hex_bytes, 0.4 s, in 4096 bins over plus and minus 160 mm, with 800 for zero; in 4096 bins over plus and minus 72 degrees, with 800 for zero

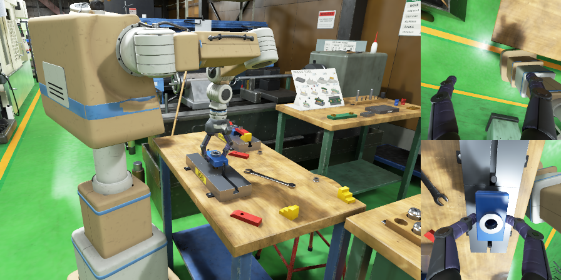R 27 429 982, -3 100 1, -91 -2 -42, 47, tips 0 -32 146, 0 32 146. L -343 280 1366, 0 100 0, 67 0 -75, 126, tips 0 75 146, 0 -74 147. Base. Camera 520, 0 35 94, 100 -1 0

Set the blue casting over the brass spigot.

80D8068AB800800800BE4800800800800800800800800800800800800000800800800800800800800800800
